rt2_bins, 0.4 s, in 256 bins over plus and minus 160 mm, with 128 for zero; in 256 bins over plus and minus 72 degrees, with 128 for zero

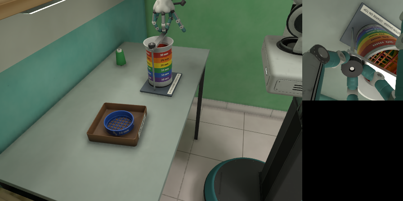R 627 -197 275, 0 0 -100, 41 91 0, 26, tips 0 -21 146, 100 -33 140, 12 16 146, -13 17 146, -100 -33 140. Camera 317 868 671, 29 -74 -61, -95 -32 -6

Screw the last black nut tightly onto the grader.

0 128 128 127 128 128 47 237 128 128 128 127 128 129 128 128 128 128 128 128 130 128 129
